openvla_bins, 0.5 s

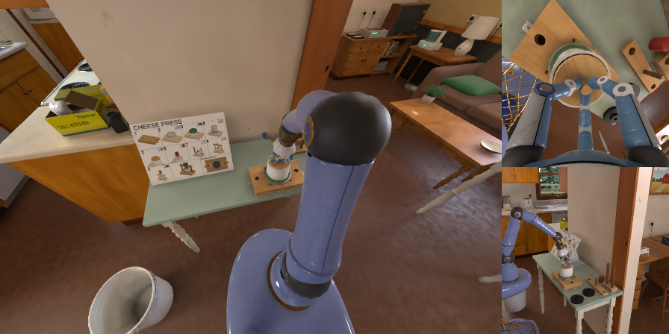R 133 -39 760, 0 40 92, 88 -44 19, 12, tips 0 -14 146, 11 6 146, -12 7 146. Base. Camera 716, 0 -64 -77

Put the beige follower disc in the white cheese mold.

128 135 136 130 128 128 34 128 128 128 128 128 128 128 128 128 128 128 128
